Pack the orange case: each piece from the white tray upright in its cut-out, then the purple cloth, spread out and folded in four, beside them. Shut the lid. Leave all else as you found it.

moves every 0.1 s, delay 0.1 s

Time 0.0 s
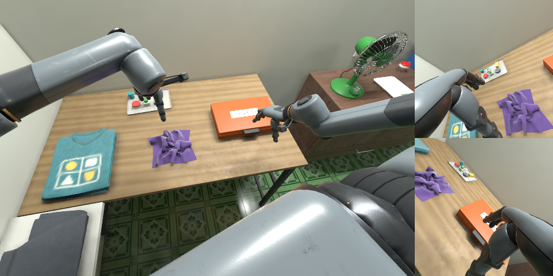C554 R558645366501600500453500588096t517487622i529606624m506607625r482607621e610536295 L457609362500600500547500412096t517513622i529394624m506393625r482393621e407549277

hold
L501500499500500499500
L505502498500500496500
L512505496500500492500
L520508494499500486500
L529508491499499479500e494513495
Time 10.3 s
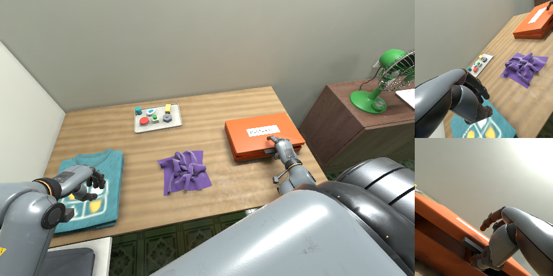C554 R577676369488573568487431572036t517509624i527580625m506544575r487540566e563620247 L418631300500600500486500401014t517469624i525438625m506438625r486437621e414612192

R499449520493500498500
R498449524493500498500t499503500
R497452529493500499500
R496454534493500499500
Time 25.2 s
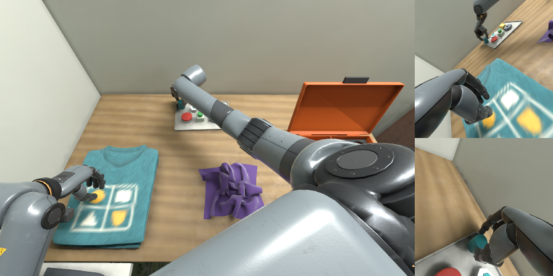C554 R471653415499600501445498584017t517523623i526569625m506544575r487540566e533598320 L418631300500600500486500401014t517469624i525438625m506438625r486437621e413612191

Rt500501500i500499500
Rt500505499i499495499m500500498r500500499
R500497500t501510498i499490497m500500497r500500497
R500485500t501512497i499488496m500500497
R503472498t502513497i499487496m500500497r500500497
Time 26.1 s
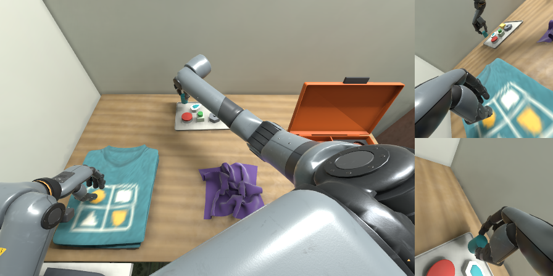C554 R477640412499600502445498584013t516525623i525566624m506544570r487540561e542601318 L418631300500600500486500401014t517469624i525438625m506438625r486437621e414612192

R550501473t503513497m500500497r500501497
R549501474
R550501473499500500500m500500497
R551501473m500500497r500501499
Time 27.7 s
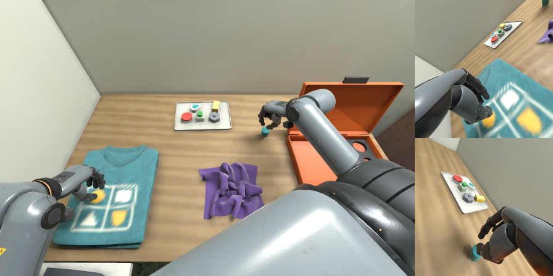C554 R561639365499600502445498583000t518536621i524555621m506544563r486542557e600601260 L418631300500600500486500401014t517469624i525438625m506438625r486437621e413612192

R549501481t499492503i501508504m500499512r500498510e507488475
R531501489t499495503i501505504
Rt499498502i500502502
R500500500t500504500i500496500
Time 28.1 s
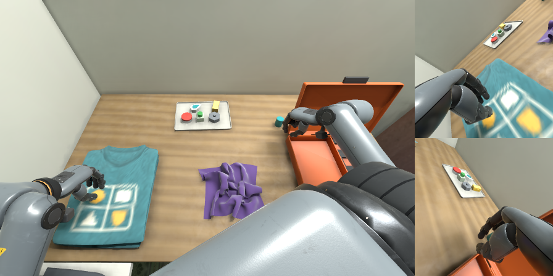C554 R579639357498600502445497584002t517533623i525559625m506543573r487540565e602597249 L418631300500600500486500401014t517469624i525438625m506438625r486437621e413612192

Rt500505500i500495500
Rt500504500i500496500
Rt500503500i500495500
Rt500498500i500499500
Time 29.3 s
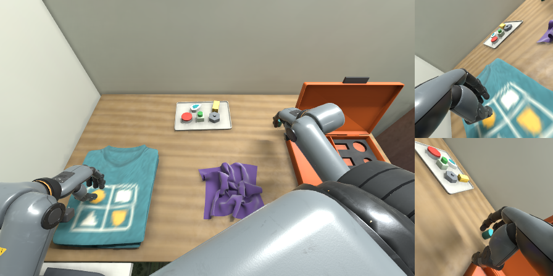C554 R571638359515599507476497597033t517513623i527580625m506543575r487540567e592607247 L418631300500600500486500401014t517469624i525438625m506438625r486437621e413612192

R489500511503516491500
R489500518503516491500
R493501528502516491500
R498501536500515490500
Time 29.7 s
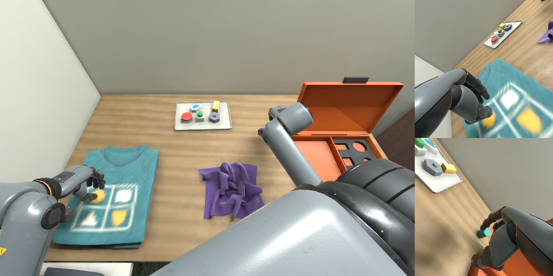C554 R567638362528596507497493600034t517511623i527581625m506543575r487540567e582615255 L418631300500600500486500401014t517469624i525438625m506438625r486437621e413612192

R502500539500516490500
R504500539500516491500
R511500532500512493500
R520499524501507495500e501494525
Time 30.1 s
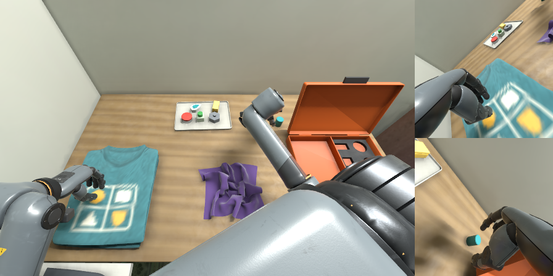C554 R568638379543590498524491597035t517511623i527581625m506543575r487540567e572618275 L418631300500600500486500401014t517469624i525438625m506438625r486437621e413612191

R527500515501504498500
R529500509
R520500504
R508500501
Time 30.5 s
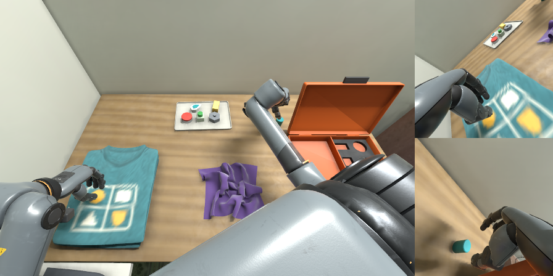C554 R578638387546588495531489595035t517511623i527581625m506543575r487540567e574616283 L418631300500600500486500401014t517469624i525438625m506438625r486437621e413612192

hold
hold
R500506500499499493500
R500511500498498487500
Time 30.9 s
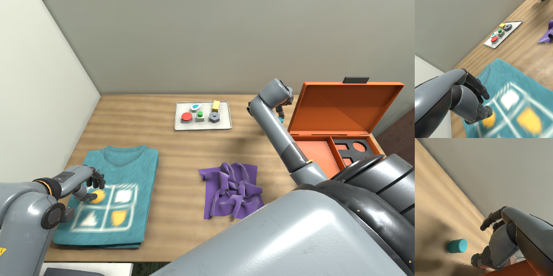C554 R580638387547588496530489595035t517511623i527581625m506543575r487540567e575616282 L418631300500600500486500401014t517469624i525438625m506438625r486437621e414612192

R500513500498498485500
R500514501499498484500
R500514501499498484500
R500514500498498485500
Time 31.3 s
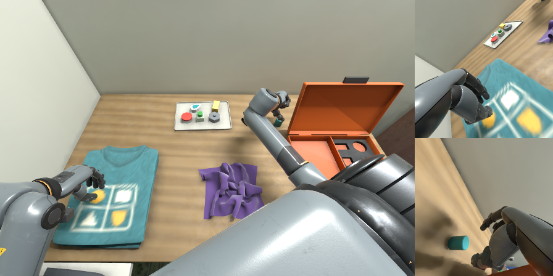C554 R581643387564576495525485596035t517511623i527581625m506543575r487540567e575615283 L418631300500600500486500401014t517469624i525438625m506438625r486437621e413612191

R500516500498498489500
R500518500499499493500
R500520500500499496500
R500520499
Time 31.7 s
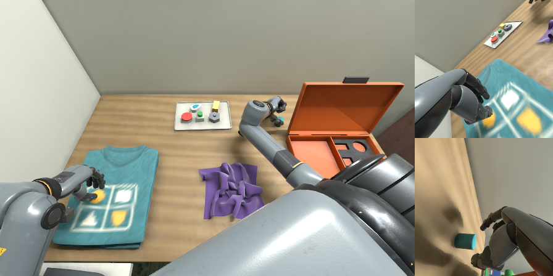C554 R582649388577564494521484597035t517511623i527581625m506543575r487540567e574615285 L418631300500600500486500401014t517469624i525438625m506438625r486437621e413612192

R500513499500500500500
hold
hold
hold
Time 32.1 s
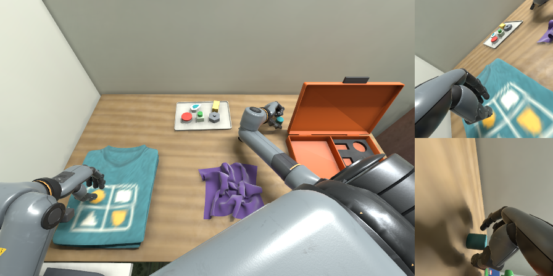C554 R582655388578563495520483597035t517511623i527581625m506543575r487540567e573615285 L418631300500600500486500401014t517469624i525438625m506438625r486437621e413612192

Rt500506500i500495500
hold
Rt500505500i500495500
Rt500504500i500495500
Ri500495500
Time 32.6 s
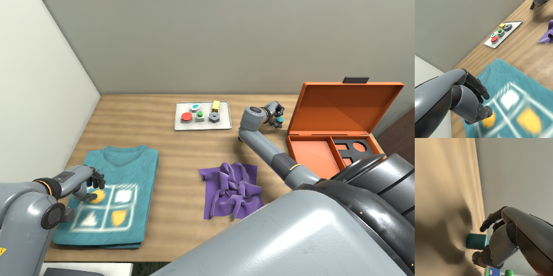C554 R582655388578563495520483597027t517516623i526576625m506543575r487540567e573615285 L418631300500600500486500401014t517469624i525438625m506438625r486437621e413612192

Rt500503500i500495500
Rt500504500i500495500
Rt500504500i500495500
Rt500504500i500495500
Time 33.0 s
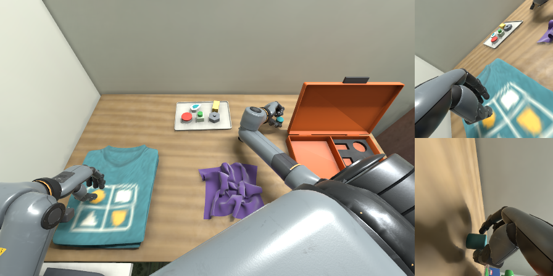C554 R582655388578563495520483597020t517520623i526570625m506543575r487540567e573615285 L418631300500600500486500401014t517469624i525438625m506438625r486437621e413612192

Rt500504500i500495500
Rt500502499i500497499
Rt500507498i499492497m500500498r500500498
Rt501513497i499487496m500500497r500500497
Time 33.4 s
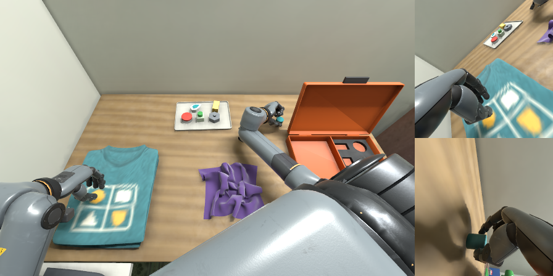C554 R582655388578563495520483597016t517522624i525567625m506543575r487540567e573615285 L418631300500600500486500401014t517469624i525438625m506438625r486437621e413612192

Rt502516497i499486496m500500497r500500497
R496494500500500504500i499486496m500500497r500500497
R489483500501500509500m500500497r500500497
R485479498502500514500i499485495m500500497r500500497
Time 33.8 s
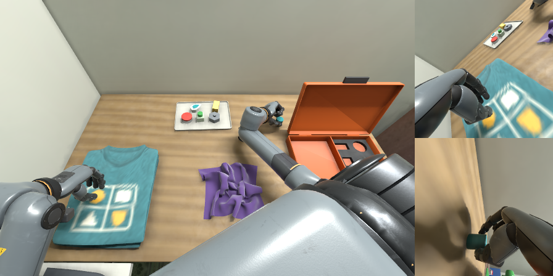C554 R582655387577563495520483597014t516524623i525565625m506544572r487540564e573615285 L418631300500600500486500401014t517469624i525438625m506438625r486437621e413612191

R484483497502500517500m500500497r500500497
R484489495501500518500e499502493
R485494495501501518500m500500497r500501497
R485496495501501518500
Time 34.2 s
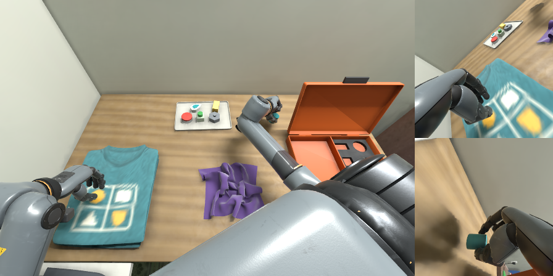C554 R574648386559581497523486596014t516524623i525565625m506544568r487540559e573617282 L418631300500600500486500401014t517469624i525438625m506438625r486437621e414612192

R485498494501500518500m500500497
R485498494502500518500m500501498r500501499
R485498494502500519500
R486498494502500518500
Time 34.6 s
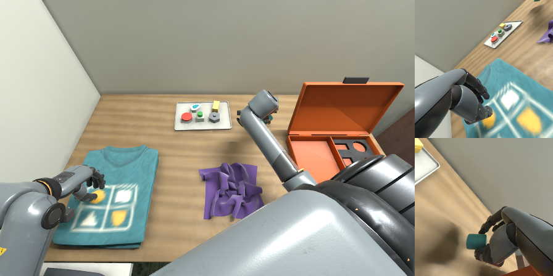C554 R566647384535594499527491596014t516524623i525565625m506544565r487542557e570619277 L418631300500600500486500401014t517469624i525438625m506438625r486437621e413612191

R486500494501501518500
R486501494501501519500
R488502494502500518500
R490503494502500518500
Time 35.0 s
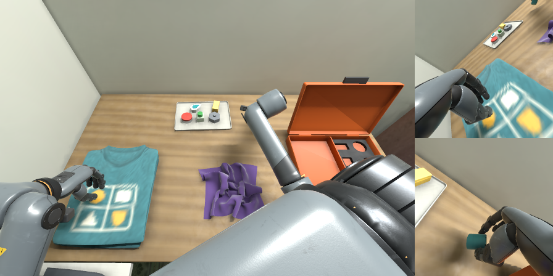C554 R559647382508600501529497596015t516524623i525565625m506545564r487542557e567620273 L418631300500600500486500401014t517469624i525438625m506438625r486437621e413612191

R490503495502500518500
R490503495502500518500
R491505494501500519500t504515496m500500499r500501500e501501488
R491505494501500519500e510498488
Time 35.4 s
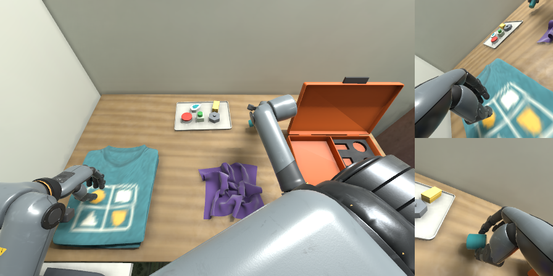C554 R553649379481598504529502596015t516524623i525565625m506545564r487542557e565622267 L418631300500600500486500401014t517469624i525438625m506438625r486437621e413612192

R490505494502500518500e510497488
R491505495502501518500
R492506495502501518500e503499489
R494511496502500517500e510497490
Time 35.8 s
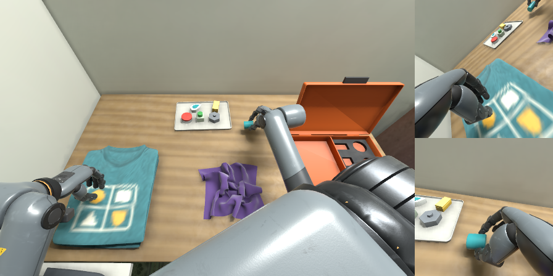C554 R548651377455589506528507596015t517524623i525565625m506545563r486543557e567621262 L418631300500600500486500401014t517469624i525438625m506438625r486437621e413612192

R498517497501500513500e511496493
R500515498501500509500
R500508499
hold
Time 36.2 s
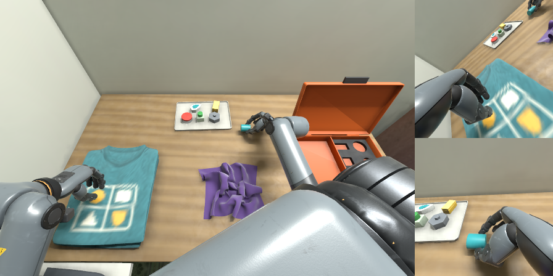C554 R546656376438578508526511596015t517524623i525565625m506545563r486543557e571620259 L418631300500600500486500401014t517469624i525438625m506438625r486437621e413612191

hold
hold
R500501500
R500503500
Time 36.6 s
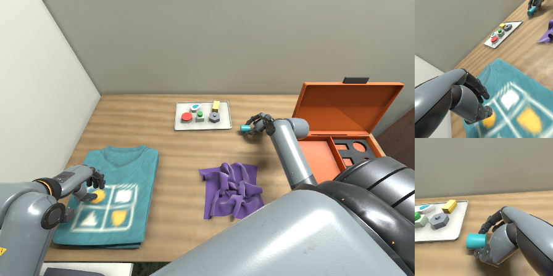C554 R546657376437578508526511596015t517524623i525565625m506545563r486543557e571620258 L418631300500600500486500401014t517469624i525438625m506438625r486437621e414612192

R500504500
R500504500
R500503500
R500502500
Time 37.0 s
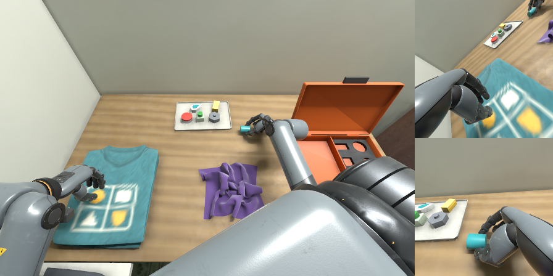C554 R546658376437578508526511596015t517524623i525565625m506545563r486543557e571620258 L418631300500600500486500401014t517469624i525438625m506438625r486437621e413612191

hold
hold
hold
Rt502508499i499492498
Rt500501500i500499500
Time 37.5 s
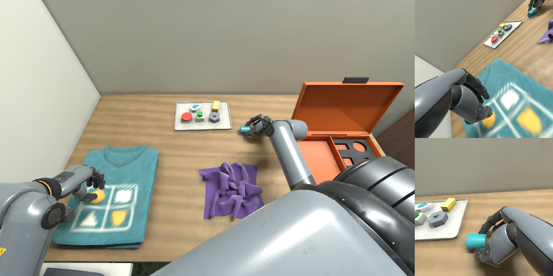C554 R546659376437578508526511596015t517524623i525566625m506545563r486543557e570620259 L418631300500600500486500401014t517469624i525438625m506438625r486437621e413612191

Rt500499500i500501500
Rt500499500i500502500
Rt500498500i500502500
Rt500497500i500502500
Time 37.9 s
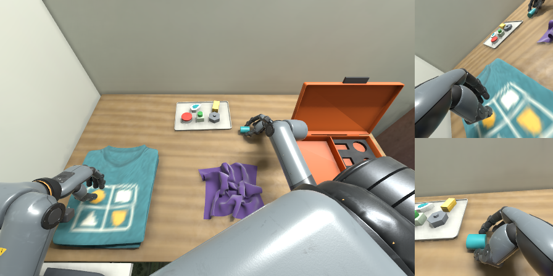C554 R546659376437578508526511596018t516522623i525568625m506545563r486543557e570620259 L418631300500600500486500401014t517469624i525438625m506438625r486437621e413612191

Rt501493500i501508500m500499504r500498504
Rt501495500m500499507r500499505
Rm500499509r500499505
Ri500502500m500500506r500499505
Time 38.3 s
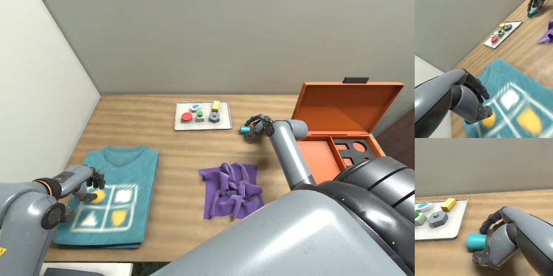C554 R546659376437578508526511596027t517516623i526575625m506543569r487542561e570620259 L418631300500600500486500401014t517469624i525438625m506438625r486437621e413612192

Rm500501504r500499504
Rr500499503
R499498500499500496500m500500502
R498495500499500488500r500500501
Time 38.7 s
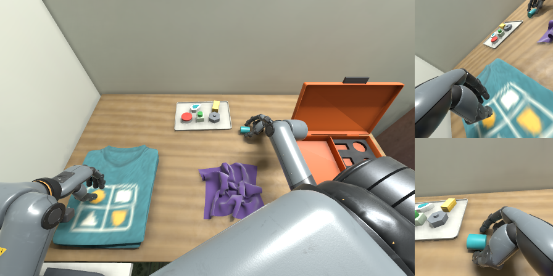C554 R546659376438578508526511596028t517516623i526576625m506544574r487540566e570620259 L418631300500600500486500401014t517469624i525438625m506438625r486437621e413612192

R496494500498500483500r500500501
R496495500498500481500
R495496501498500481500
R495497501498499481500
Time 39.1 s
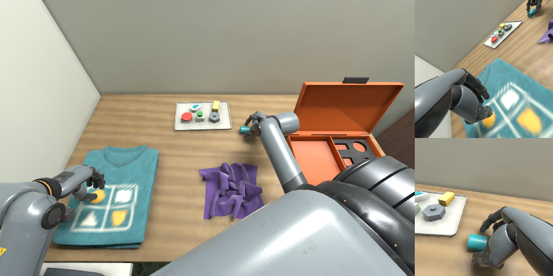C554 R546657376459591506528507596028t517516623i526576625m506544575r487540567e568621260 L418631300500600500486500401014t517469624i525438625m506438625r486437621e414612192

R495498500498499481500
R495498500499500481500
R495498501499500481500
R495499501498499481500
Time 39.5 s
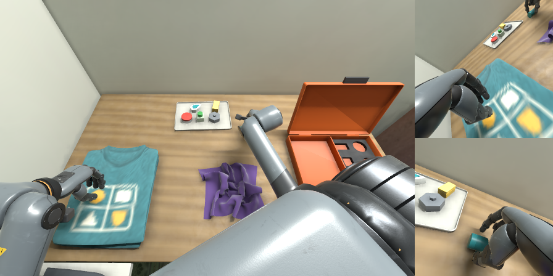C554 R544656376487599504529500596028t517516623i526576625m506544575r487540567e566621264 L418631300500600500486500401014t517469624i525438625m506438625r486437621e413612191

R495500501498500481500e499500514
R495500500498500481500
R496500500498500481500
R496500500498500482500
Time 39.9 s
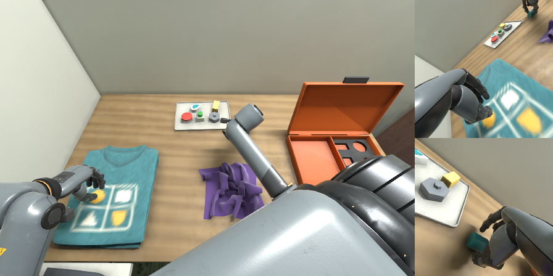C554 R544656376515599501529495596028t517516623i526576625m506544575r487540567e565621270 L418631300500600500486500401014t517469624i525438625m506438625r486437621e413612191

R496501500498499481500
R496501501498499481500
R496502501498500482500
R496502500499500481500
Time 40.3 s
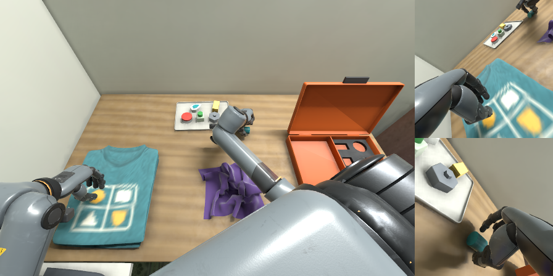C554 R543656376542591498526490596028t517516623i526576625m506544575r487540567e562621276 L418631300500600500486500401014t517469624i525438625m506438625r486437621e413612192

R496502500499500481500
R497501500498500481500
R497502500498500481500
R497503500498500481500
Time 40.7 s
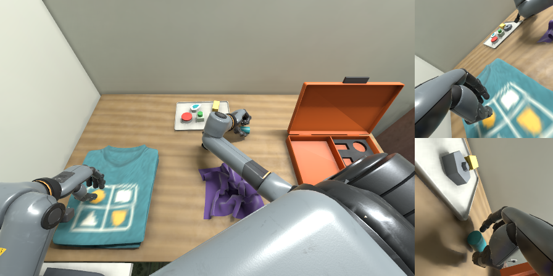C554 R543656376566575496523485596028t517516623i526576625m506544575r487540567e559620283 L418631300500600500486500401014t517469624i525438625m506438625r486437621e413612192

R498502500498500486500
R499500500499499493500
hold
R500500500
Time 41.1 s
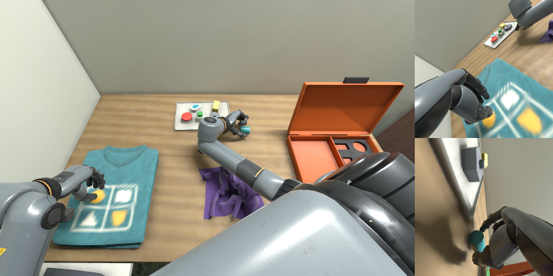C554 R542656376578562495520483597028t517516623i526576625m506544575r487540567e556620287 L418631300500600500486500401014t517469624i525438625m506438625r486437621e414612191

hold
R499501500t500505500i500495500
R499502500
R500502500t500505500i500495500
Rt500504500i500495500
